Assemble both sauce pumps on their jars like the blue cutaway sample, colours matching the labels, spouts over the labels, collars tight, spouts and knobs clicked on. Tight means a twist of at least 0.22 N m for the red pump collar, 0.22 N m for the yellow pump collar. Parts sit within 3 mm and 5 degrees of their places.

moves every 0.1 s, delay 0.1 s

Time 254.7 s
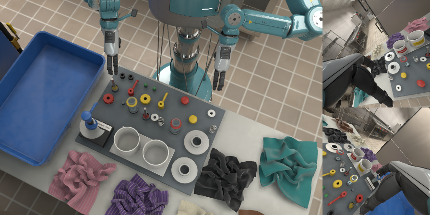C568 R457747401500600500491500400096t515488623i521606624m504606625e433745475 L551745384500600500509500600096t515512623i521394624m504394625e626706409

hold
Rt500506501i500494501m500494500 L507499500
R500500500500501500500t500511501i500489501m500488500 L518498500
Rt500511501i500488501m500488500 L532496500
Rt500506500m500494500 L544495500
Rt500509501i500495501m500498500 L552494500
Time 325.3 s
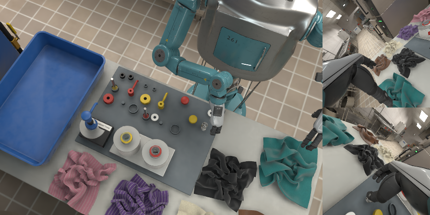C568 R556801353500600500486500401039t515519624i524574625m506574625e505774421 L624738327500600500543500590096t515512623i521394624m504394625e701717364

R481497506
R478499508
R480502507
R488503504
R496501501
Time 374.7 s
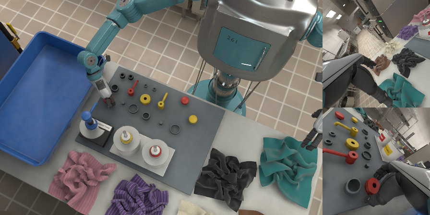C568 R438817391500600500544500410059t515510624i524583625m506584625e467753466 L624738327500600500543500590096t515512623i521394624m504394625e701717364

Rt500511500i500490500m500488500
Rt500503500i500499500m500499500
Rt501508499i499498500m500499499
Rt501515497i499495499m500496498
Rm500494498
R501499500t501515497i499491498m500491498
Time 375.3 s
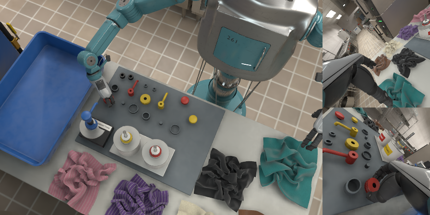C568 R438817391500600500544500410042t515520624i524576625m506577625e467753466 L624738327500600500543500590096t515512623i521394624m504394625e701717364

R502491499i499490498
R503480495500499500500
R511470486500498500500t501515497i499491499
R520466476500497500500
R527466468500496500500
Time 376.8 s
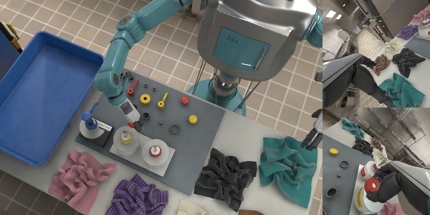C568 R476775345500600500562500422041t515519624i524574625m506575625e471743429 L624738327500600500543500590096t515512623i521394624m504394625e701717364

R532472460500495500500e521479458
R533476460500495500500
R532480461499496500500
R527488468499496500500
R519495478
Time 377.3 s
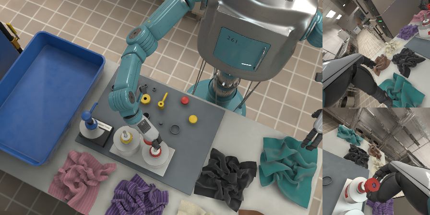C568 R492763325500600500568500427040t515519624i524574625m506575625e485732408 L624738327500600500543500590096t515512623i521394624m504394625e701717363

R509502488
R502507496
R500506500
hold
R500500500500499500500
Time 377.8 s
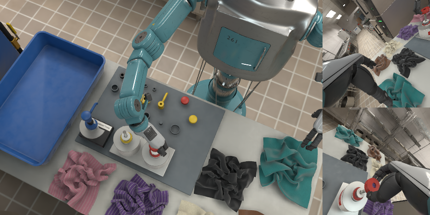C568 R494765322500600500569500427040t515519624i524574625m506575625e488732405 L624738327500600500543500590096t515512623i521394624m504394625e701717364

hold
hold
R499504500
R498509499
R498513499
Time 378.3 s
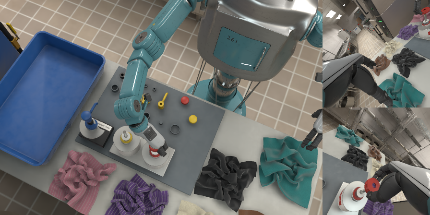C568 R494767322500600500570500428040t515519624i524574625m506575625e488732405 L624738327500600500543500590096t515512623i521394624m504394625e701717364

R499516499
R500524500
R501533501
R501533500
R501528500
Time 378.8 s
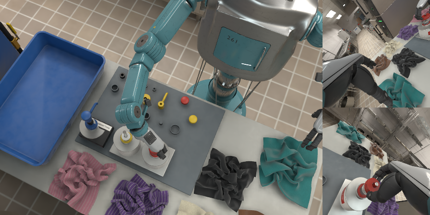C568 R494780322500600500570500428040t515519624i524574625m506575625e490738406 L624738327500600500543500590096t515512623i521394624m504394625e701717364

R500516500
Rt500515497
hold
hold
R500504500500506501500t500519496i499491498
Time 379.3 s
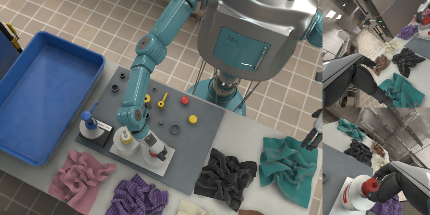C568 R494784322500600500570500428040t515519624i524574625m506575625e490740406 L624738327500600500543500590096t515512623i521394624m504394625e701717364

R500507500500514501500t501524494i499488497m500490497
R499507500501528500500t501525494
R499507500501542500500t502525494
R499507500501549500500t503525494m499490498
R499507500500551500500
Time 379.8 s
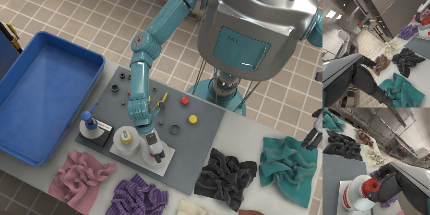C568 R494784322500600500521500402039t513519624i524573625m506574624e484748415 L624738327500600500543500590096t515512623i521394624m504394625e701717364

R499507500500552500500
R499507500501554500500
R499506500501556500500t504524494i498490498m500491498
R499506500501557500500
R499506501500557500500
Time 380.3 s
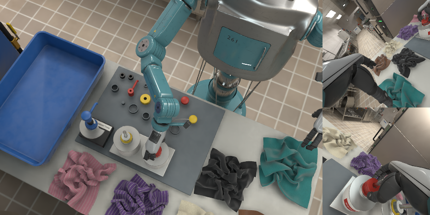C568 R494784322501600500432500427040t514519624i524573625m506574625e493751409 L624738327500600500543500590096t515512623i521394624m504394625e701717364

R499506501501556500500
R499506501501549501500
R500506501501538501500e534479476
R500506501501530500500e527474479
R500506500501527499500e530469480
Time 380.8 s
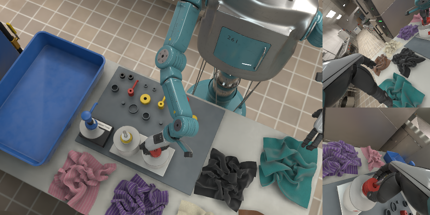C568 R494785322500600499400500497039t515520624i524574625m506575625e511742396 L624738327500600500543500590096t515512623i521394624m504394625e701717364

R499505501501522500500e531472483
R500505501500512500500
hold
R499505501500501499500
hold
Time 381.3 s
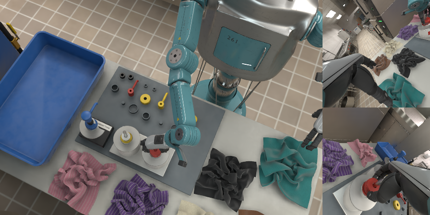C568 R494785322500600499401500516039t515520624i524574625m506575625e518734391 L624738327500600500543500590096t515512623i521394624m504394625e701717364

hold
Rt502513498i499494499m500495499
Rt500501500i500499500m500499500
Rt500499500i500501500m500501500
Rt500499500i500502500m500502500
R500505501t500499500i500502500m500502500
Ri500502500m500502500
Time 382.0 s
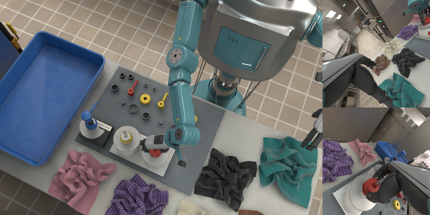C568 R494785322500600499401500517044t514517624i524576625m506577625e518734391 L624738327500600500543500590096t515512623i521394624m504394625e701717364

R499498500501498500500
R499487500500493500500e481502505
R500482500500490500500e475502507
R500490502t500499500
hold
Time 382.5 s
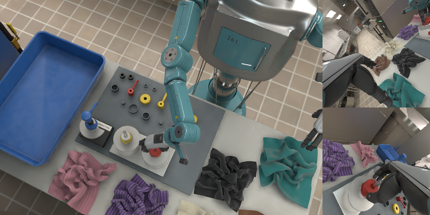C568 R494781322500600500400500507046t515517624i524577625m506578625e512735393 L624738327500600500543500590096t515512623i521394624m504394625e701717364

hold
Rt501500500
R500500500500492500500t501505500i500496501m501496501
R499500500500477500500
R499500500500464500500t500505500i500495500m500496500
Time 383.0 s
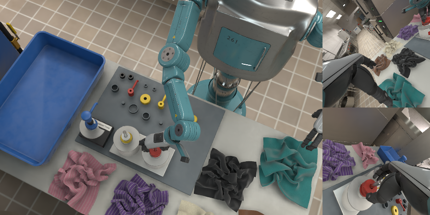C568 R494781322500600500400500498043t515518624i524576626m506576625e506738396 L624738327500600500543500590096t515512623i521394624m504394625e701717364

R499500501500456500500t500501500i500499500
R500501500500452499500t500506499i499496499m500497499
R501501500500451499500t500501500i500498500m500498500e462505529
R500500500500451499500t500503500i500497500
R500500500500451499500t501510498i500494499m500495499
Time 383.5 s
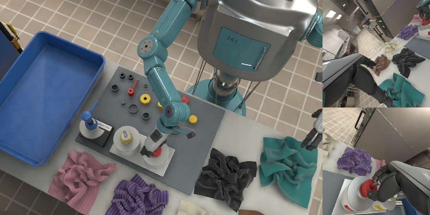C568 R494781322500600501433500426034t515523624i524571625m506572625e486744411 L624738327500600500543500590096t515512623i521394624m504394625e701717364

R500500500500450499500t500501500i500499500m500499500
R500499499500450499500t499498500i500502500
R499499499500451499500
R499499499499451499500
R499499499499452499500
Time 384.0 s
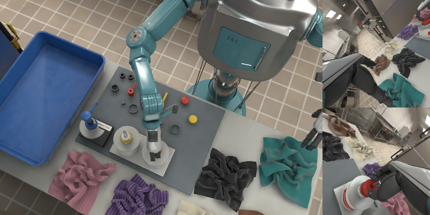C568 R494781322499600501516501401032t515524624i524571625m506571625e481742415 L624738327500600500543500590096t515512623i521394624m504394625e701717364

R500499499499457499500
R500499499500463500500
R500501499500469500500
R501506500500485500500
R501513500500503501500
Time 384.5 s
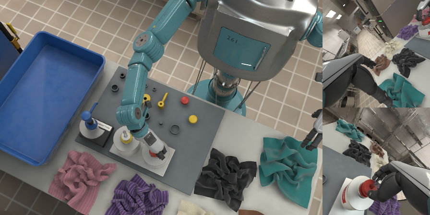C568 R494781322501600500574500433032t515523624i524571625m506571625e491735404 L624738327500600500543500590096t515512623i521394624m504394625e701717364

R498512501501522501500
R498510501501535500500t500499500
R499509501500542500500t502502500i500498500m500498500
R499509501500546500500t502504500i499497500
R499509502500548500500
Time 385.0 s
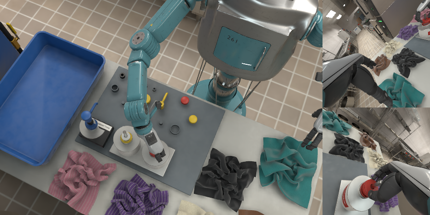C568 R494782322499600501532501405032t514524623i524571625m506571625e481742415 L624738327500600500543500590096t515512623i521394624m504394625e701717364

R500509502500551500500m500497499
R500509501500554500500i500497499
R500509501500556500500
R500509501500557500500
R500508501500558500500
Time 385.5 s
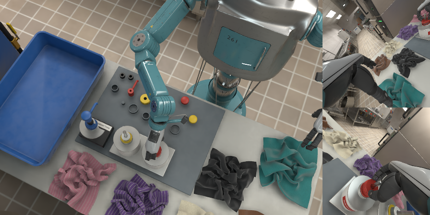C568 R494782322501600501435501424031t514525623i524571625m507571625e488745410 L624738327500600500543500590096t515512623i521394624m504394625e701717364

R500508501500558501500e543494468
R501508501500551501500e543489470
R501508501500541501500
R501508500500534501500
R501508500500530501500
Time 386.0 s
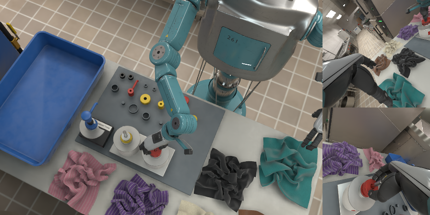C568 R494782322502600500400502492031t514525623i524571625m507572625e509738395 L624738327500600500543500590096t515512623i521394624m504394625e701717364

R501508501500519501500
hold
R500508500500502501500
hold
hold
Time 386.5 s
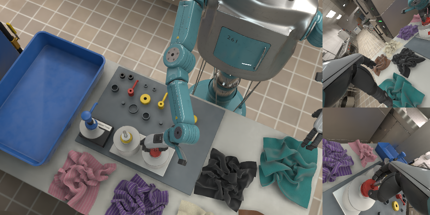C568 R494782322501600499401501515031t514525623i524571625m507572625e516734392 L624738327500600500543500590096t515512623i521394624m504394625e701717364

R500501500500495501500e485502504
R500495500501490500500t501501500i500498500m500498500
R500495500501492500500t501497501i500501500m500501500
Rt500494501i500503501m500503501
R501499500499499501500
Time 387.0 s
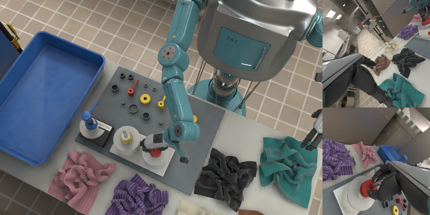C568 R494781322501600501400501505031t515525624i524570625m507571625e511734393 L624738327500600500543500590096t515512623i521394624m504394625e701717364

Ri500502500
R499500500500500500500
R499500500
R500500500
R500500500500497500500t500502500i500498500m500498500
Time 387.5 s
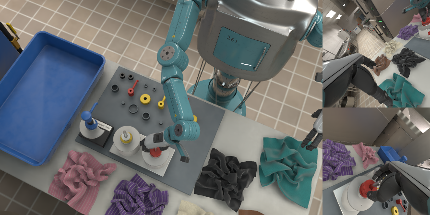C568 R494781322500600500400500505037t515521624i524573625m507573626e510735394 L624738327500600500543500590096t515512623i521394624m504394625e701717364

R499500500500482500500t500504499i500499500m500498499
R499501500500466500500t500502500i500499500m500498500e458512522
R499501501500455500500t500503500i500499500m500498500
R500500501500449499500t500506499i500497499m500497499
R501501500500444499500t500499500i500499500m500501500
